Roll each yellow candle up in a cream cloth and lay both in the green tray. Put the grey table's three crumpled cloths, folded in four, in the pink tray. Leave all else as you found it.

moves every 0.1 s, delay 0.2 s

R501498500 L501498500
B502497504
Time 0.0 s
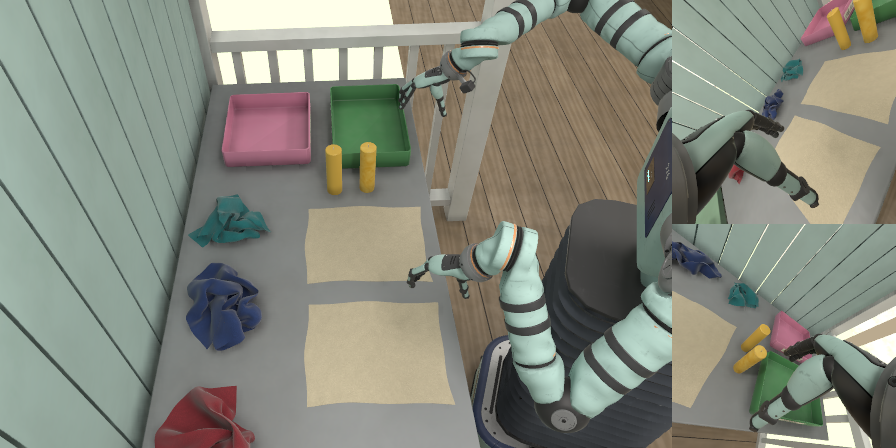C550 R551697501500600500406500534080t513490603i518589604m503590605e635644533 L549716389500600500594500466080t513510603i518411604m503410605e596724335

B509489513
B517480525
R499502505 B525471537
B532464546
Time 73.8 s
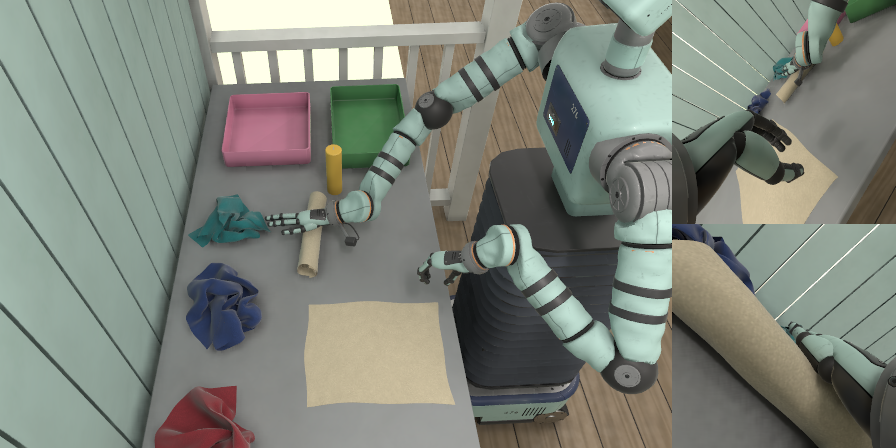C550 R472771465452588503412452505025t546587562i523621581m503629586e559704507 L554743412492600502597508476028t512481605i518440605m503440606e627721351

Rt499501501
Rt499501501
Rt500500501
R501498501t501500500
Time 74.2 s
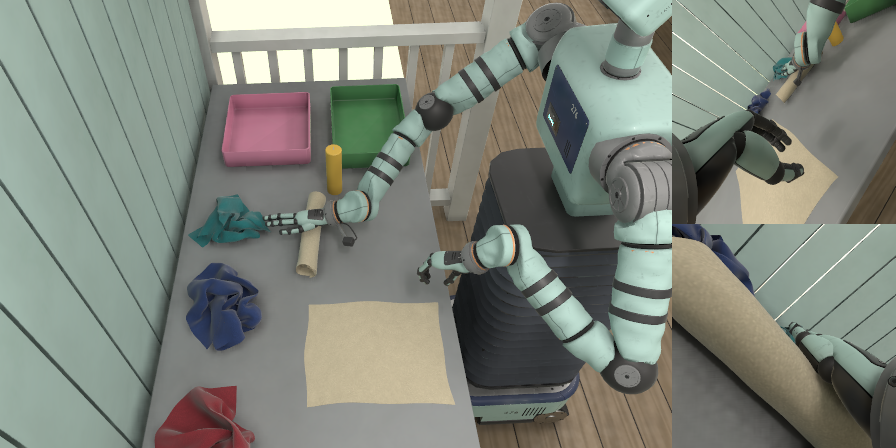C550 R472771465452588503412452504024t546588562i523621581m503629586e559704506 L554743412492600502597508476028t512481605i518440605m503440606e627721351

R501496502
R501493502e496495504
R502489501500500499500t501500500
R504485500500501497500
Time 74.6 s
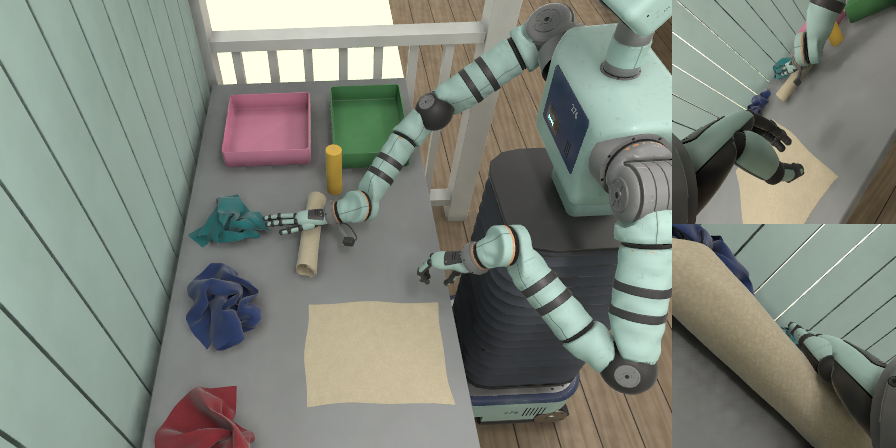C550 R472770466452588503412452504025t546587563i523621581m503629586e559704507 L554743412492600502597508476028t512481605i518440605m503440606e627721351

R507483498499501495500
R513480497499501494500
R517477496499501492500t499500500
R517476496499501491500
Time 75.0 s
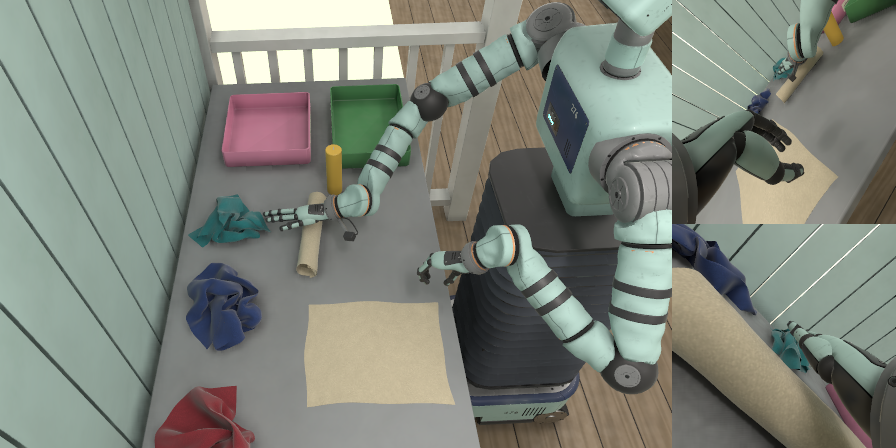C550 R474764465457590503410457506025t548587562i523621581m503629586e555699515 L554743412492600502597508476028t512481605i518440605m503440606e627721351

R514475496500501490500t499500500e493486512
R511475497499501489500e492483508
R509476498499501489500t498501500
R506480499499500490500
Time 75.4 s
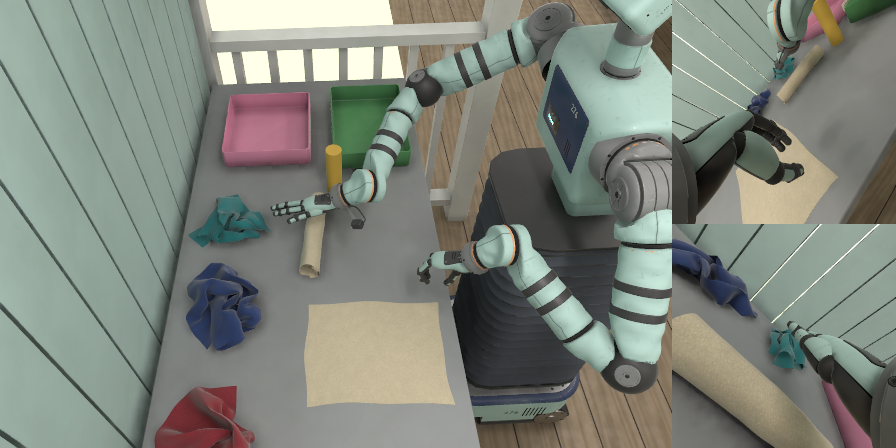C550 R480755463468595503406468507025t548587562i523621581m503629586e553696521 L554743412492600502597508476028t512481605i518440605m503440606e627721351

R504487500500500493500t500501500
R502492501500500497500t501499500
hold
Rt498501500
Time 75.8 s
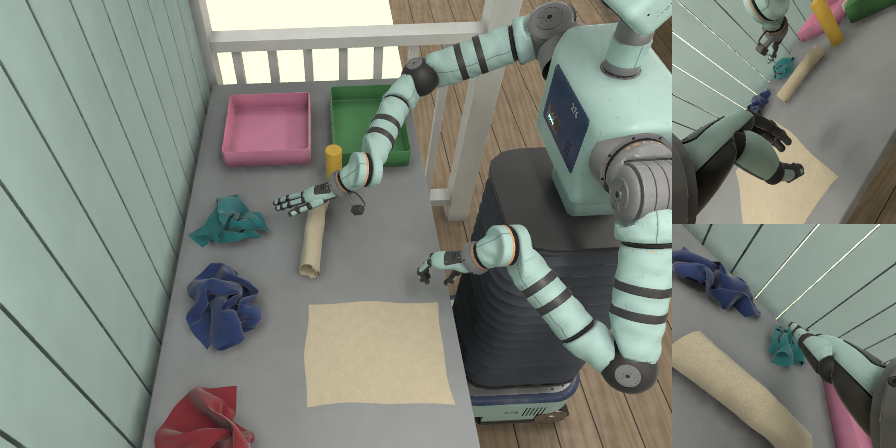C550 R484747462482598502402482508024t546588562i523621581m503629586e551690523 L554743412492600502597508476028t512481605i518440605m503440606e627721351

Rt494502500
Rt500500501i499499501
Rt513490505i498494507m500496503
Rt522468519i497484515m500488510
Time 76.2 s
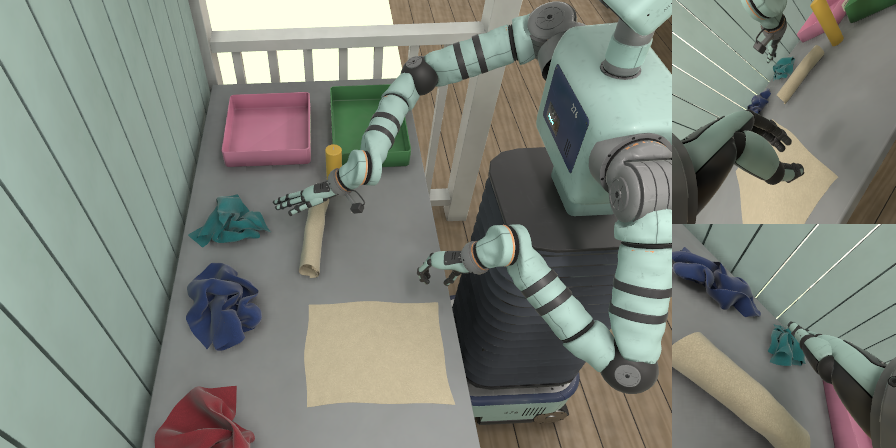C550 R484747462482598502402482508024t545588562i523621581m503629586e551690523 L554743412492600502597508476028t512481605i518440605m503440606e627721351

Rt510444533i496477518m500476516
Rt478427536i497477515m500469514
Rt450431524i498483509m500476509
Rm500485503
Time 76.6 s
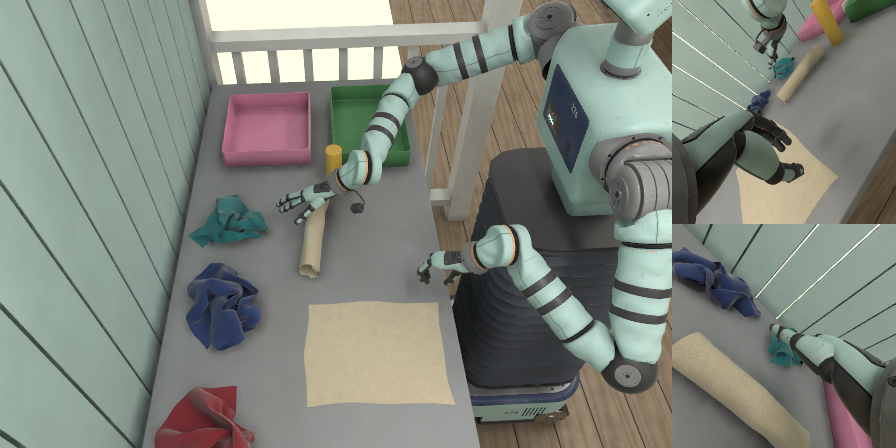C550 R484747462482598502402482508044t564549588i519602598m503611600e551690523 L554743412492600502597508476028t512481605i518440605m503440606e627721351

Rt473476499
Rt490490497
hold
hold
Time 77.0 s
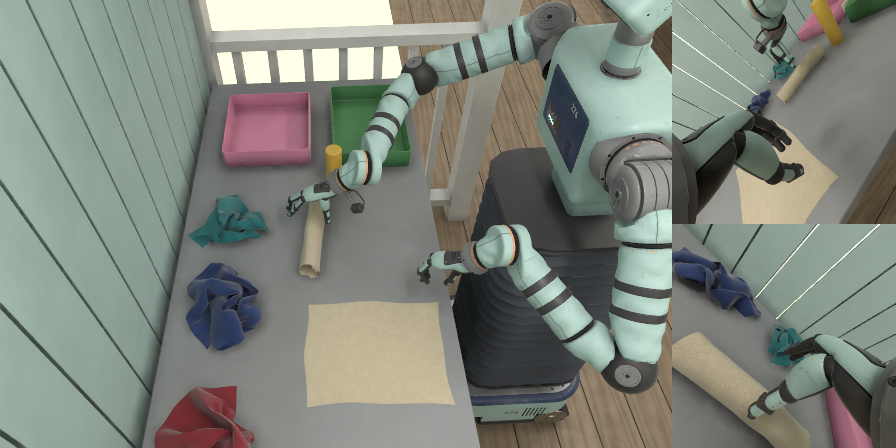C550 R484747462482598502402482508080t517494605i518590604m504591605e551690523 L554743412492600502597508476028t512481605i518440605m503440606e627721351

hold
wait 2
R502502500t499505501i500496501m500496500
R502506500t499507501i500491501m500490500
R503509500t500506501i500494500m500494500
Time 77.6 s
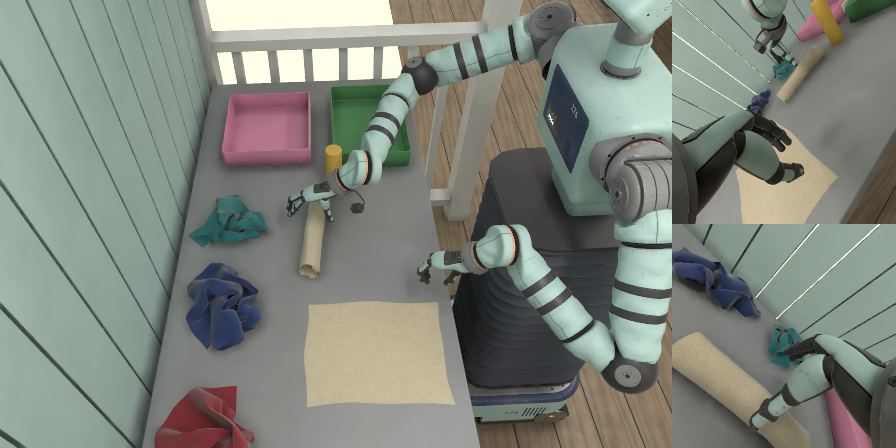C550 R484748462482598502402482508080t513490603i518588605m504589605e551690523 L554743412492600502597508476028t512481605i518440605m503440606e627721351

R503512500t500503501i500495500m500495500
R503512500t500502501i500497500m500496500
R503512501t500502500
R502511501i500499500
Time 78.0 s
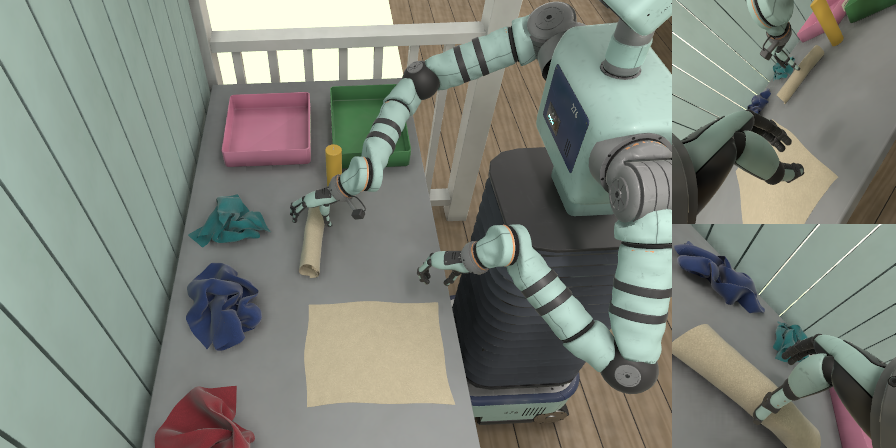C550 R485753462482598502402482508071t513497605i518580605m504581605e552693522 L554743412492600502597508476028t512481605i518440605m503440606e627721351

R502510500t500501499
R501510501i500498500m500499500
R501509501t500502500i500500501m499500500
R501508501t500501500i500501500m499500500
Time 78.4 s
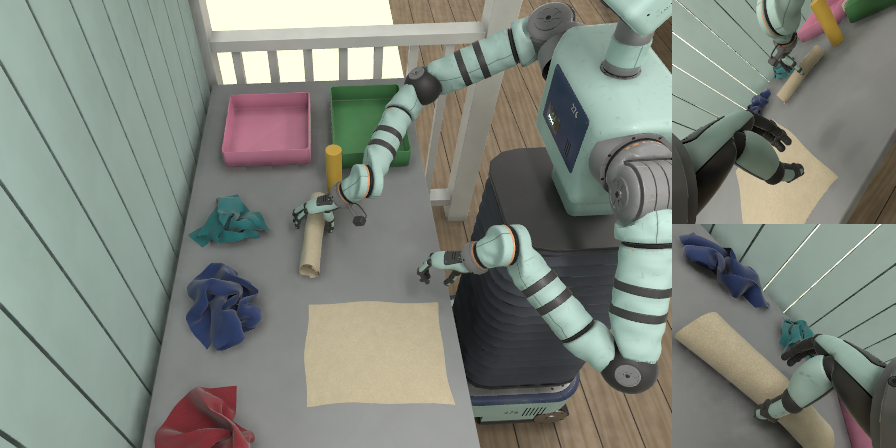C550 R485759462482598502402482508067t513499604i518578605m504579605e553696520 L554743412492600502597508476028t512481605i518440605m503440606e627721351

R501507501i500501500m500501500
R501505500
R501503500m501500500e499498497
R501501501
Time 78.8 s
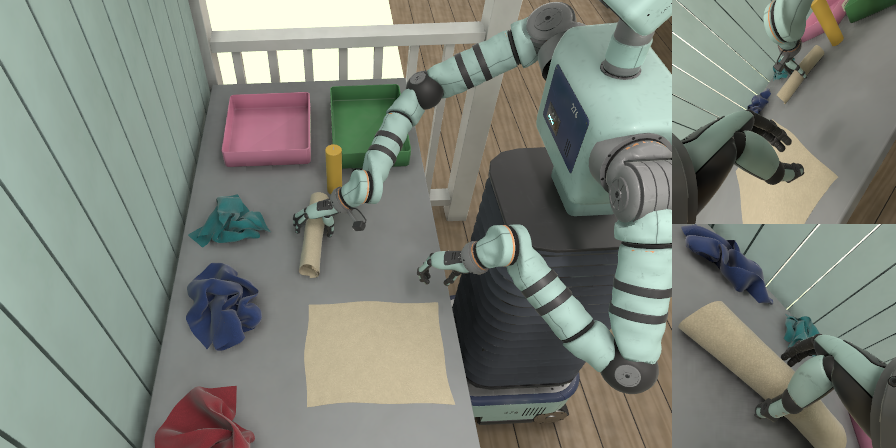C550 R485762462482598502402482508066t513500605i518579606m503579605e554697518 L554743412492600502597508476028t512481605i518440605m503440606e627721351

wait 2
Rt500503500i500498500m500497500
Rt500508500i500493500m500491500
Rt500512500i500489500m500488500
Rt500512500i500489500m500488500
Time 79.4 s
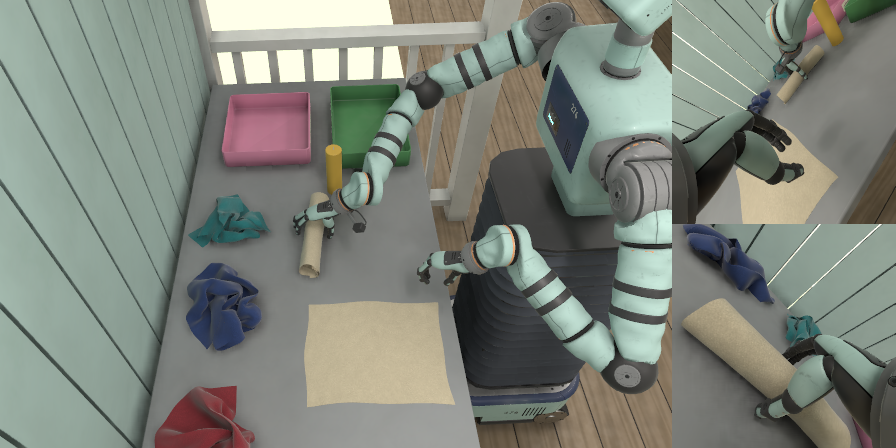C550 R485763462482598502402482508063t513501605i518578606m504577605e554697518 L554743412492600502597508476028t512481605i518440605m503440606e627721351

Rt500505500i500494500m500495500
Rt500503500i500495500m500496500
Rt500503500
hold
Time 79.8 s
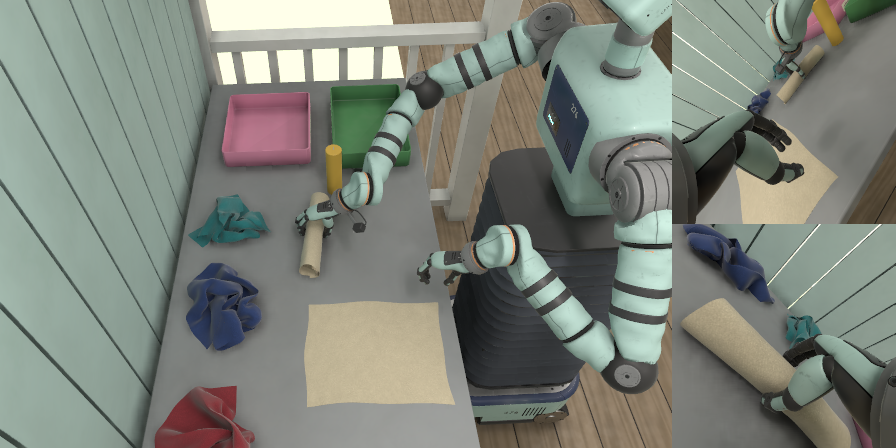C550 R485763462482598502402482508042t513511605i518566606m504566605e554697518 L554743412492600502597508476028t512481605i518440605m503440606e627721351

Rt500501500m500499500
Rt500512498i500491498m500496499
Rt501524495i500484497m500492498
Rt502532491i499479495m500489497
Rt503531492i499480495
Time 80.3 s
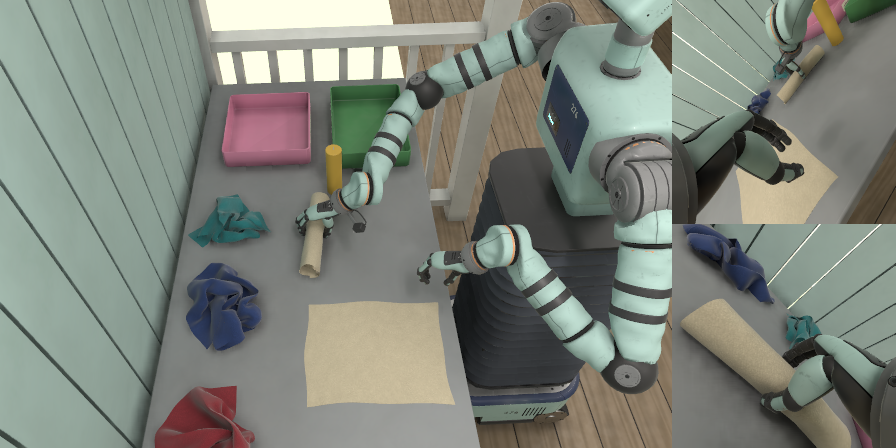C550 R485763462482598502402482508041t513511605i518565605m504565605e554697518 L554743412492600502597508476028t512481605i518440605m503440606e627721351

Rt503529492
Rt502523495i500485497m500491498
Rt502520496i500486497
Rt501518497i500488498m500493499
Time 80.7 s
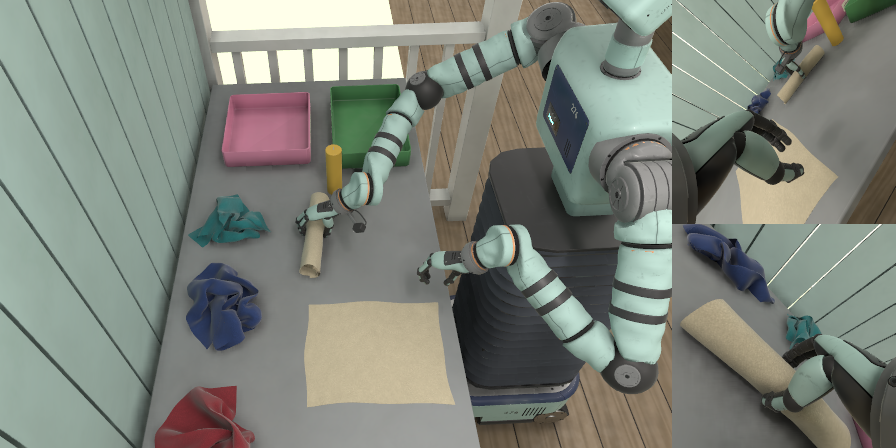C550 R485763462482598502402482508040t512511605i517564605m504565605e554697518 L554743412492600502597508476028t512481605i518440605m503440606e627721351

Rt501516498i500489499
Rt501512499i500492499m500495499
Rt501514498i500491498m500494499
Rt501515498
Rt501519497i500488498m500493499
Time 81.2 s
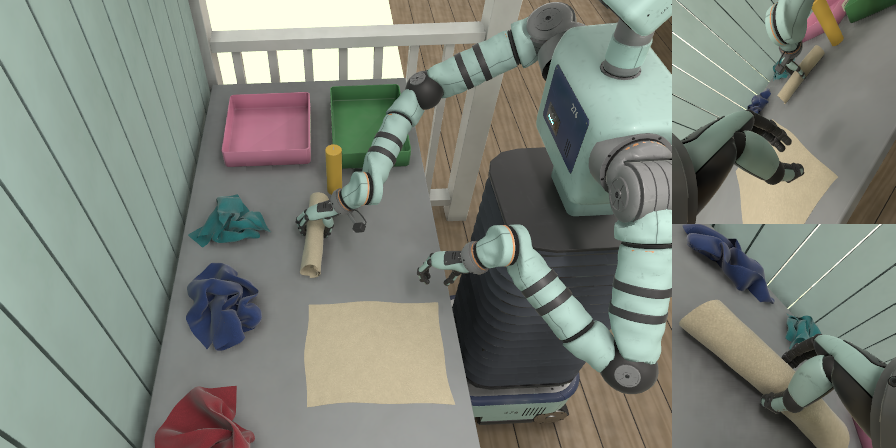C550 R485763462482598502402482508041t513510605i518564605m504564605e554697518 L554743412492600502597508476028t512481605i518440605m503440606e627721351

Rt502523496i500486497m500492498
Rt502525495i500485497m500491498
R501499501
Rt501522496i499486497m500492498
Ri499487497
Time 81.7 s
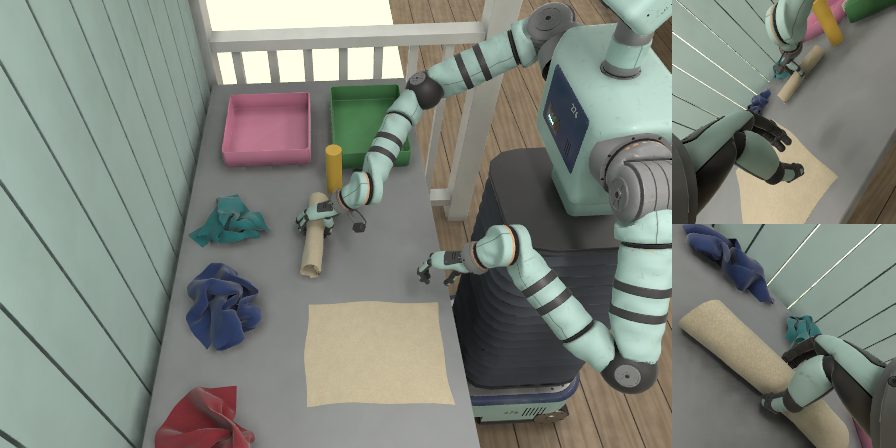C550 R485763462482598502402482508041t513510605i518563605m504564606e554697518 L554743412492600502597508476028t512481605i518440605m503440606e627721351

Rt501521496
hold
hold
Rt502522496
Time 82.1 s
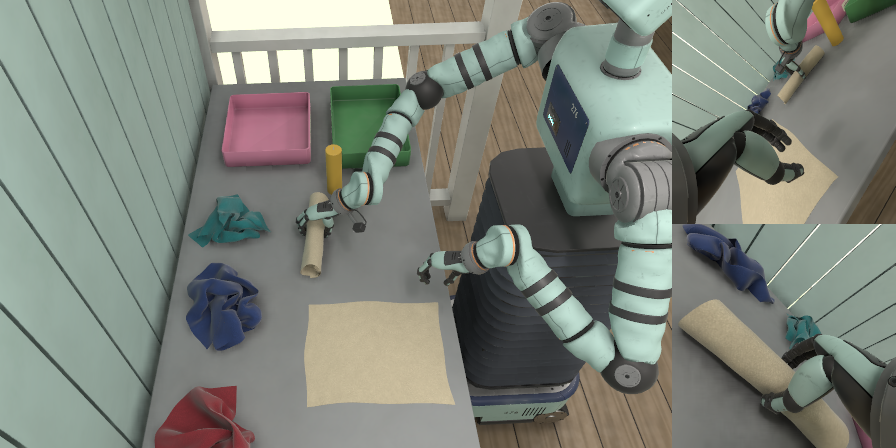C550 R485763462482598502402482508041t512510605i517563605m504564605e554697518 L554743412492600502597508476028t512481605i518440605m503440606e627721351

hold
hold
hold
hold
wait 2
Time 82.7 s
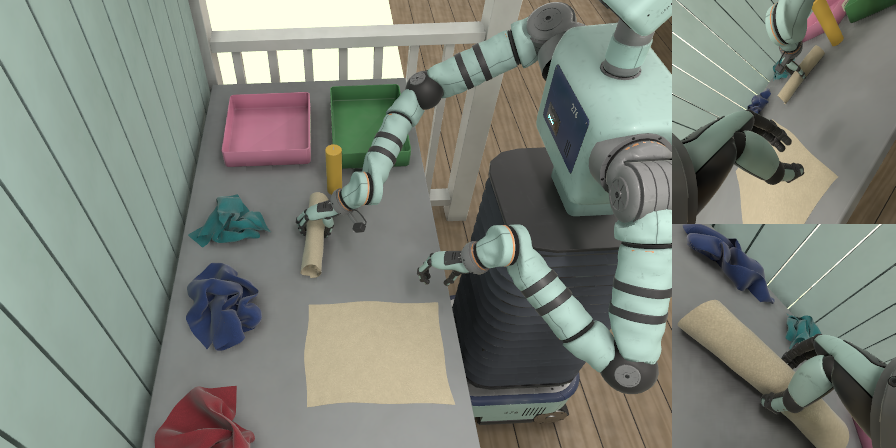C550 R485763462482598502402482508041t513510605i517563605m504564605e554697518 L554743412492600502597508476028t512481605i518440605m503440606e627721351

hold
hold
hold
hold
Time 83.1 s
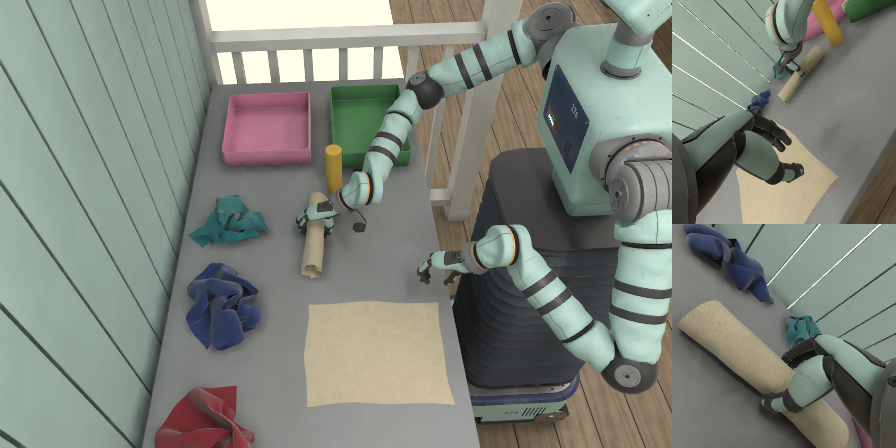C550 R485763462482598502402482508041t513510605i517563605m504564605e554697518 L554743412492600502597508476028t512481605i518440605m503440606e627721351

hold
hold
hold
hold
Rt501523496i500487498
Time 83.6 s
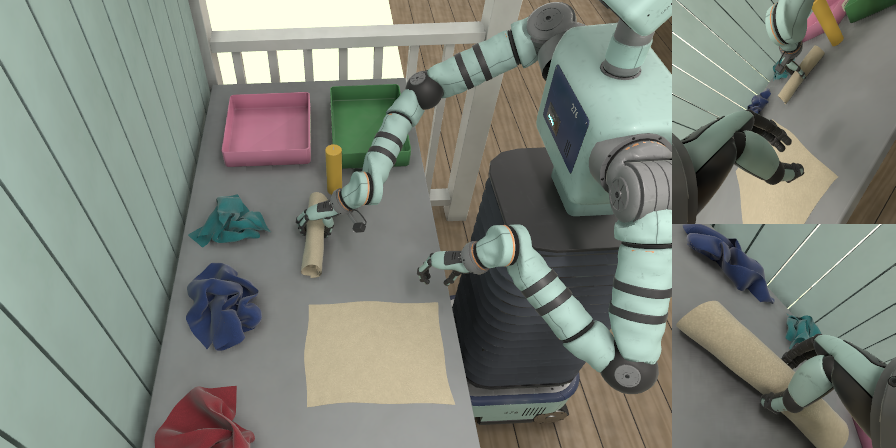C550 R485763462482598502402482508041t513510605i517563605m504564605e554697518 L554743412492600502597508476028t512481605i518440605m503440606e627721351

hold
hold
Rt501522496
Rt501520496i500488497m500492498
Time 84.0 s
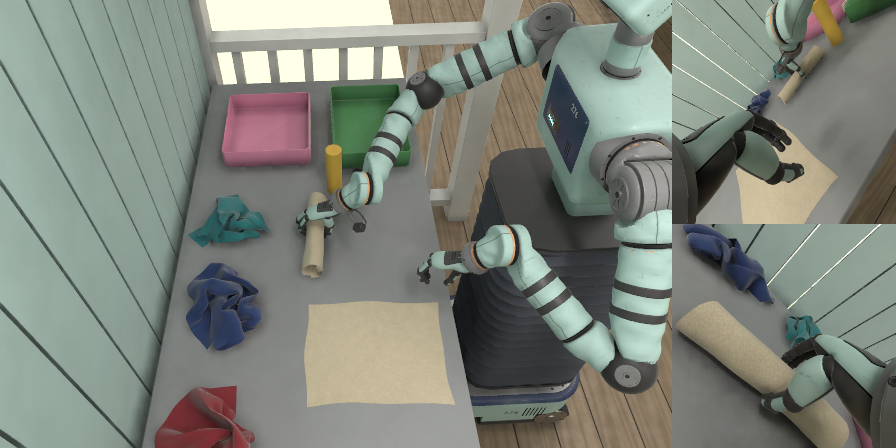C550 R485763462482598502402482508041t513510605i518563605m504564606e554697518 L554743412492600502597508476028t512481605i518440605m503440606e627721351

Rt501520497i500489498m500493498
Ri500488498
Rt501522496m500492498
hold
Rt501521496
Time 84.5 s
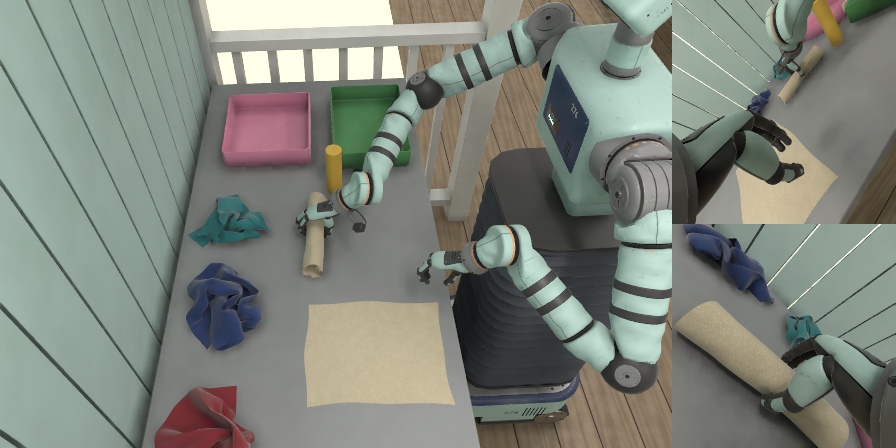C550 R485763462482598502402482508041t513510605i518563605m504564605e554697518 L554743412492600502597508476028t512481605i518440605m503440606e627721351

Rt501520497
Rt501519497m500493498
Ri500489497
hold
Rt501521497i499488498
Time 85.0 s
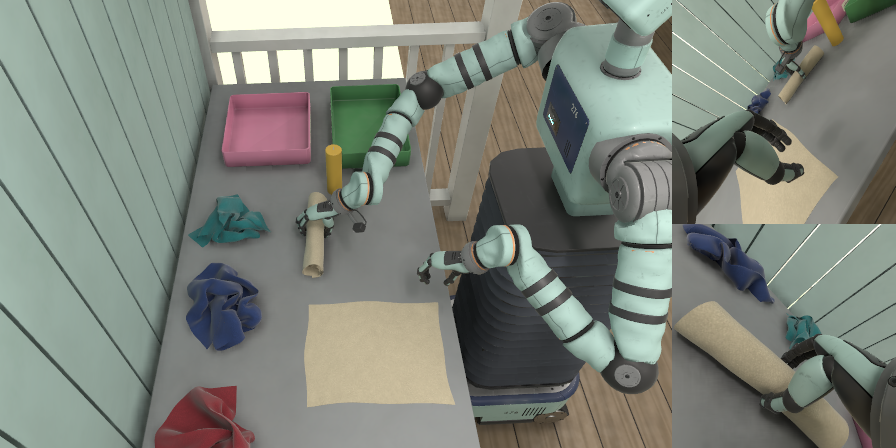C550 R485763462482598502402482508041t513510605i518563606m504564605e554697518 L554743412492600502597508476028t512481605i518440605m503440606e627721351

Rt501523496i499487497m500492498
Rt501525495i499486497m500491498
Rt501524495i500486497
hold
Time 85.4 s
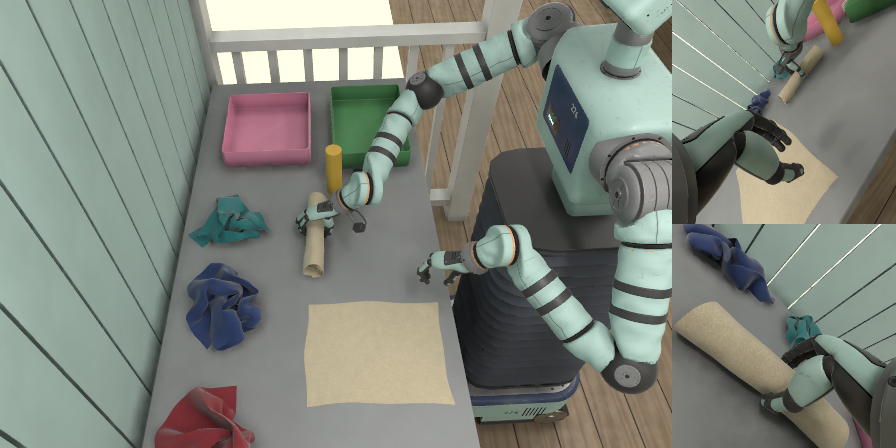C550 R485763462482598502402482508041t513510605i517563605m504564605e554697518 L554743412492600502597508476028t512481605i518440605m503440606e627721351

hold
Rt501523496i500487497m500492498
R501497501
R501494501t501522496
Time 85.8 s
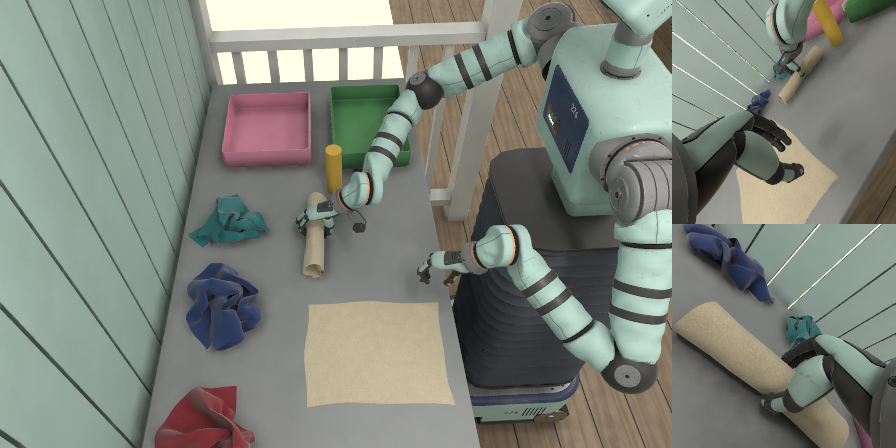C550 R485763462482598502402482508041t513510605i518563605m504564605e554697518 L554743412492600502597508476028t512481605i518440605m503440606e627721351

R502490501t501521497i499488498
R504486501i499489498
R505484500t501520497m500493499
R506483501i500489498
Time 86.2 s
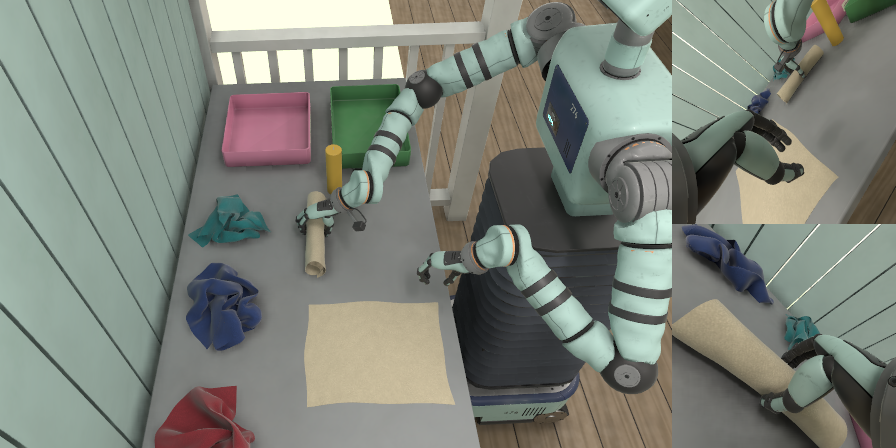C550 R485761462482598502402482508041t513510605i517563605m504564605e553696520 L554743412492600502597508476028t512481605i518440605m503440606e627721351

R512481502500499500500t501521497
R521480502500499502500
R531479504500499503500t501520497e502499522
R540477507500499503500t501519497i500489498e504500525
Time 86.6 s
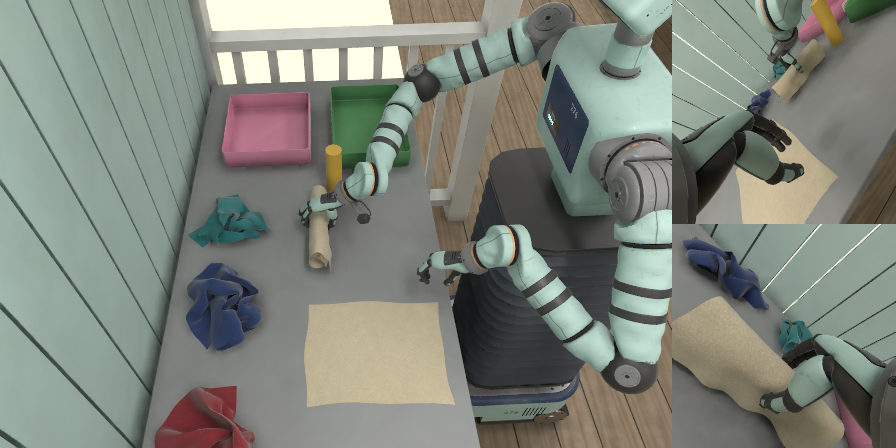C550 R489753462481598501402481507041t513510605i518563605m504565606e553695526 L554743412492600502597508476028t512481605i518440605m503440606e627721351

R544477510500499502500e508504526
R543479513501499502500i500490498e510506525
R537483517501499503500t501518497e510504524
R527487522500499503500e510501526
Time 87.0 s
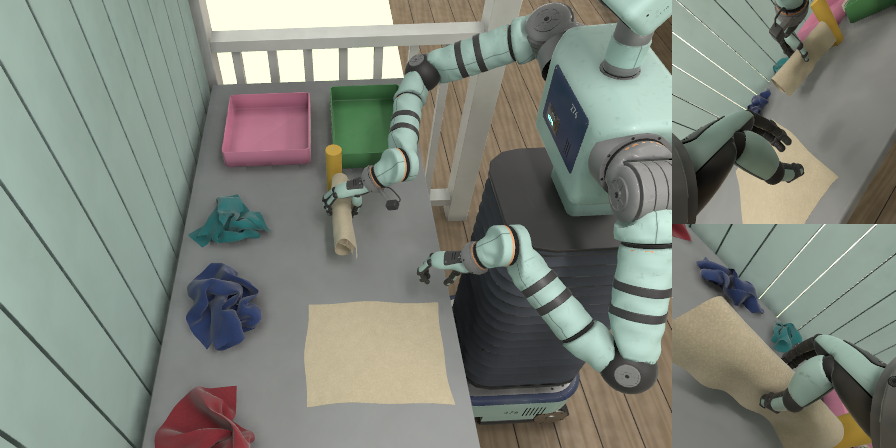C550 R504745465477597501403477506041t513510605i518563605m504565606e555695535 L554743412492600502597508476028t512481605i518440605m503440606e627721351

R518490528500499502500e510497528
R514493533501500502500e512494531
R513493537501500502500t501519497i500489498e514490534
R514494540501500502500e517487537
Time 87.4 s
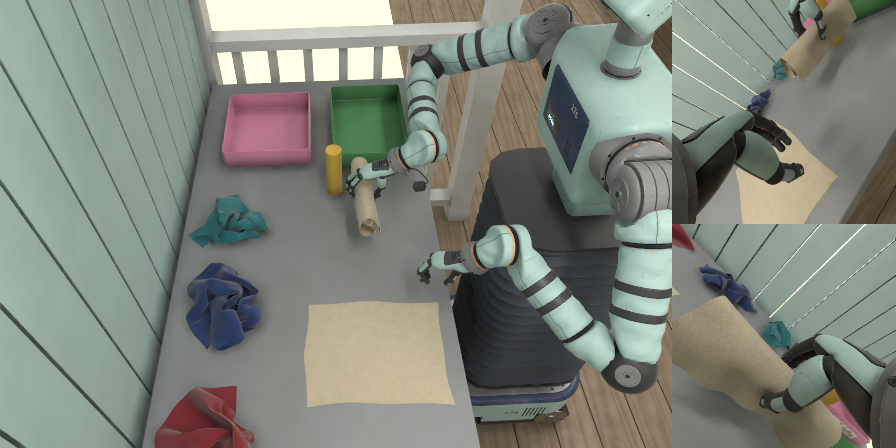C550 R516739474473596500404473504041t513510605i518563605m504564606e560696548 L554743412492600502597508476028t512481605i518440605m503440606e627721351

R514495541500500503500t501520497e520485538
R513495542500500503500e522482537
R513496541501499502500e524480535
R511497539501499502500t501519497e525479531
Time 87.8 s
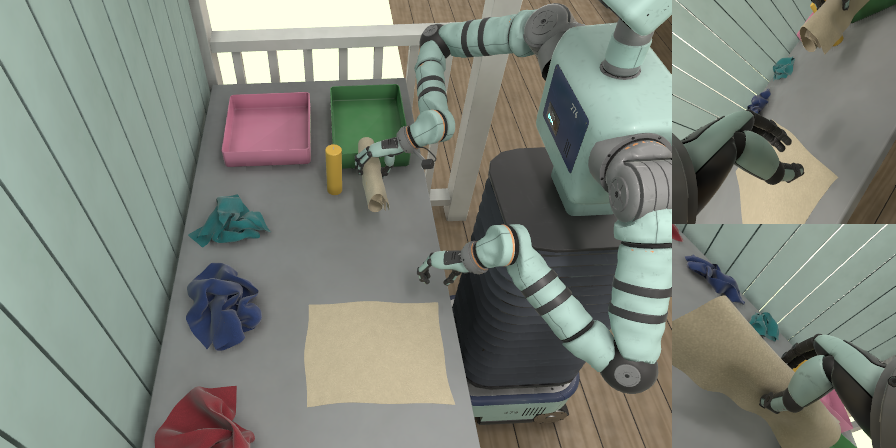C550 R522737494468595500405468504041t513510605i518563605m504564606e570688568 L554743412492600502597508476028t512481605i518440605m503440606e627721351

R509498539e526477528
R506499540e525474525
R502499542e525472522
R499498543e525471519
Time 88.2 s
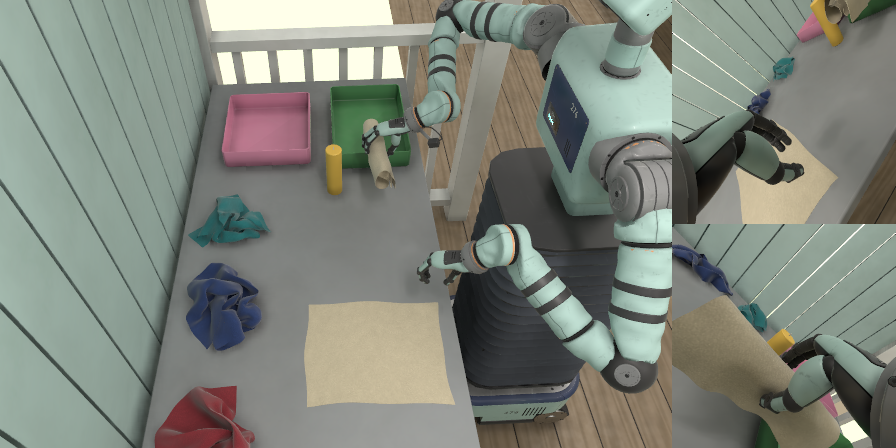C550 R526736510466594501406466502041t513510605i518563605m504564606e579681579 L554743412492600502597508476028t512481605i518440605m503440606e627721351

R496498543e524472515
R494498543e523475512
R492498542e520479509
R491498540e516482506
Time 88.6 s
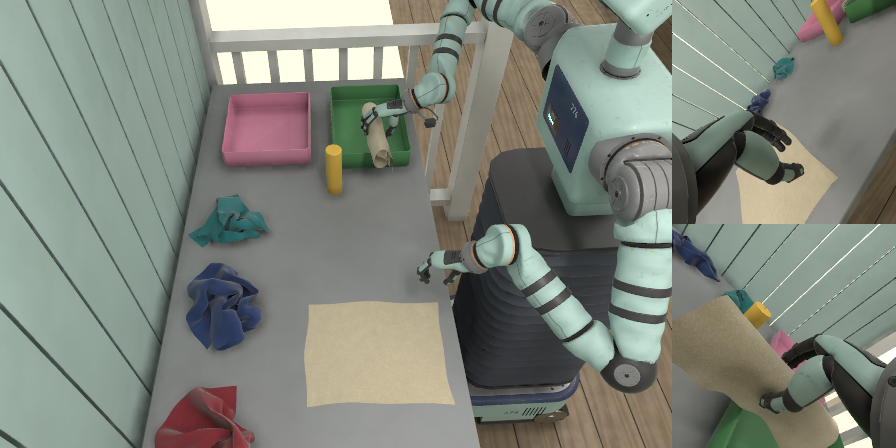C550 R525737529466594501406466502041t513510605i518563605m504564606e590668588 L554743412492600502597508476028t512481605i518440605m503440606e627721351

R490497537e512484504
R489497534e508488502
R489499531
R489501527
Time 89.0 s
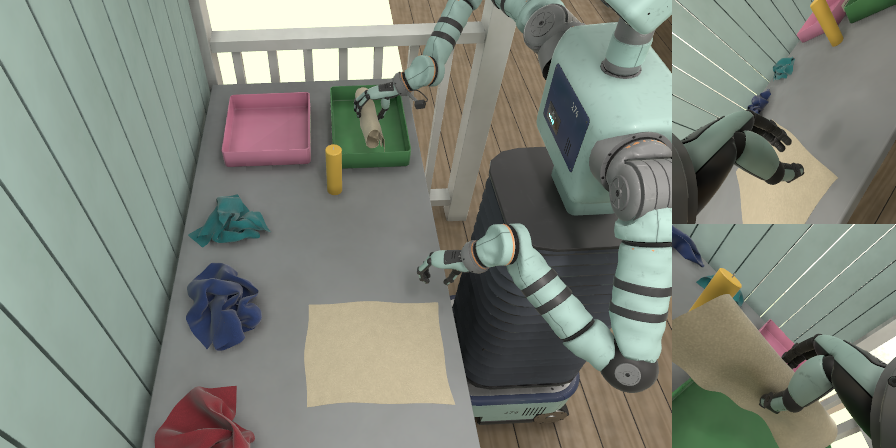C550 R521737547466594501406466502041t513510605i518563605m504564606e598660591 L554743412492600502597508476028t512481605i518440605m503440606e627721351

R488505524
R488509522i499490498
R489510518
R491507512
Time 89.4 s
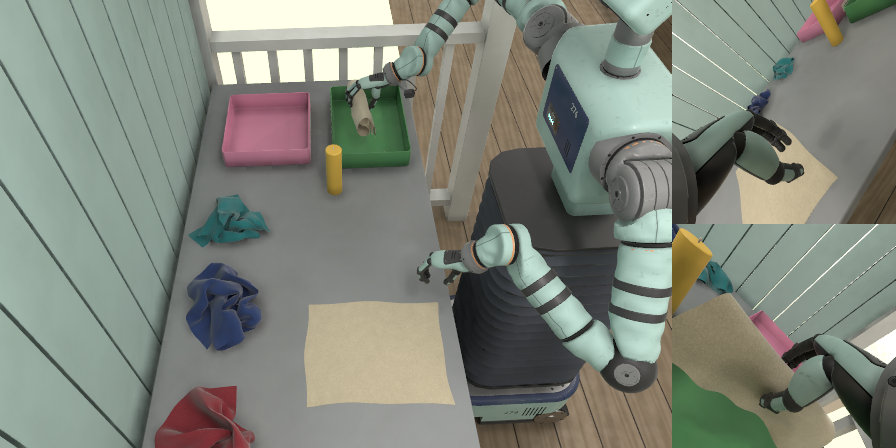C550 R514739561466594500406466502041t513510605i518563605m504564606e599660591 L554743412492600502597508476028t512481605i518440605m503440606e627721351

R495504506
R499500502
hold
R501497499
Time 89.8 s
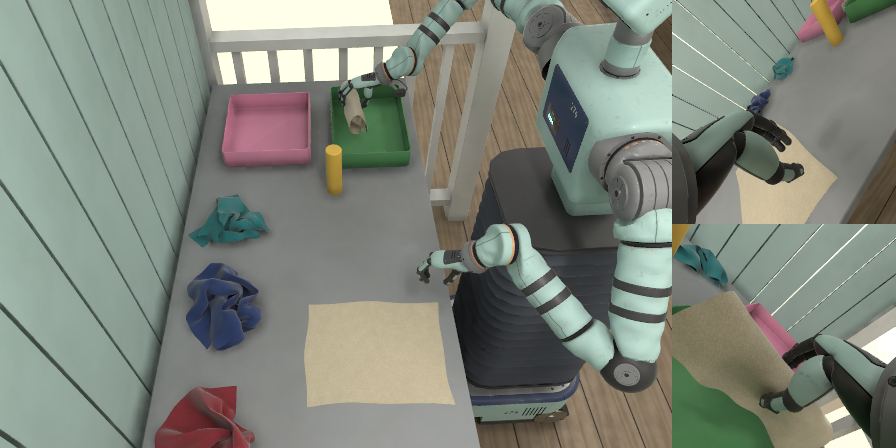C550 R510743566466594501406466502041t513510605i517563605m504564606e597662591 L554743412492600502597508476028t512481605i518440605m503440606e627721351

hold
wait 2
R501497498
hold
hold
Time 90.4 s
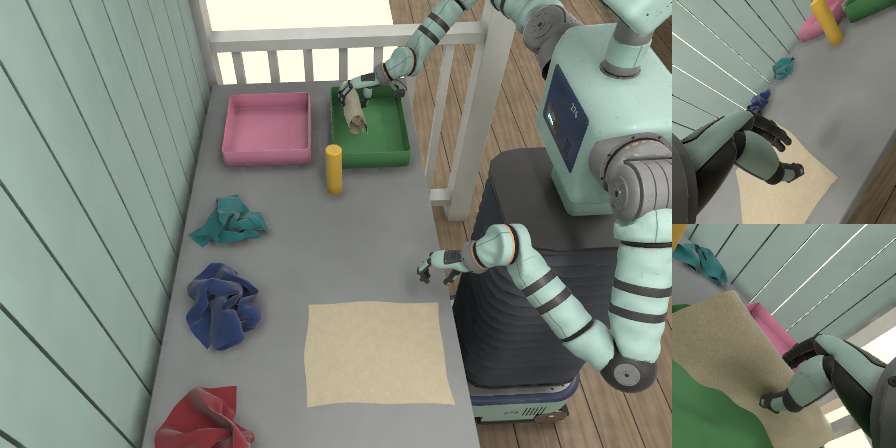C550 R510743566466594501406466502041t513510605i517563605m504564606e597662591 L554743412492600502597508476028t512481605i518440605m503440606e627721351

hold
hold
hold
hold
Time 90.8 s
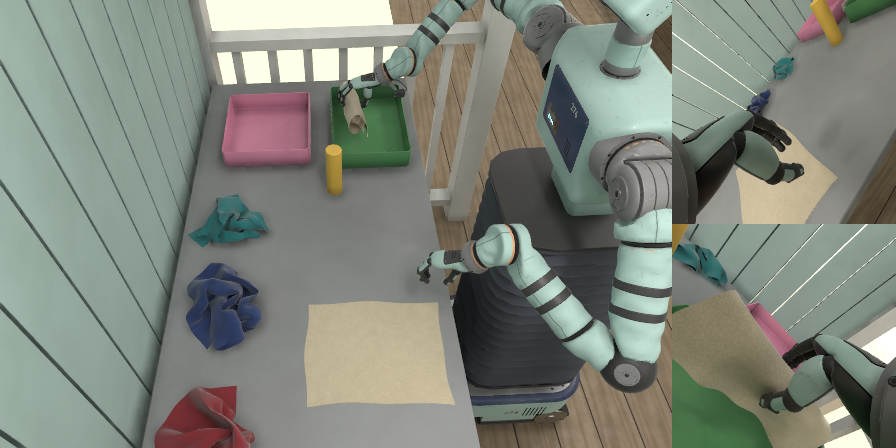C550 R510743566466594501406466502041t513510605i517563605m504564606e597662591 L554743412492600502597508476028t512481605i518440605m503440606e627721351

hold
hold
hold
hold
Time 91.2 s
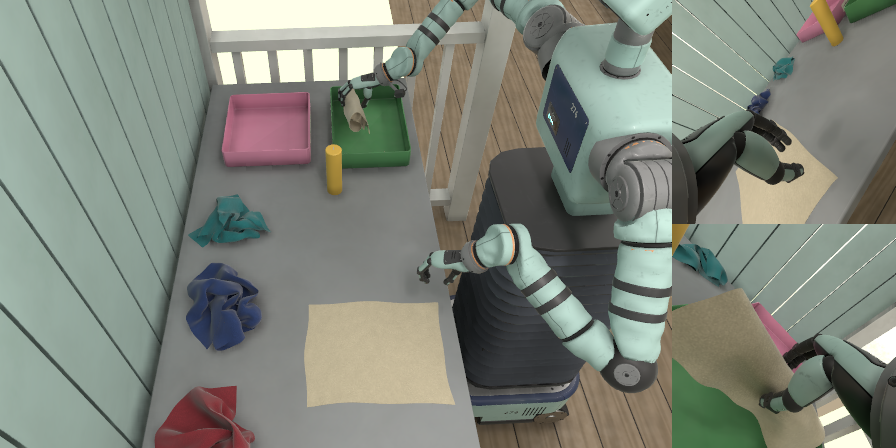C550 R510743566466594501406466502041t514510605i517563605m504564606e597662591 L554743412492600502597508476028t512481605i518440605m503440606e627721351

hold
hold
hold
hold
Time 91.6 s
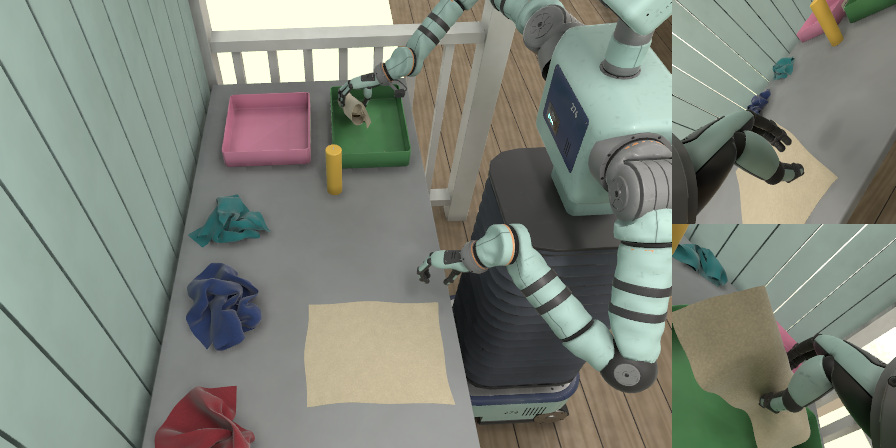C550 R510743566466594501406466502040t514510605i517563605m504563606e597662591 L554743412492600502597508476028t512481605i518440605m503440606e627721351

Rt500518497
hold
hold
hold
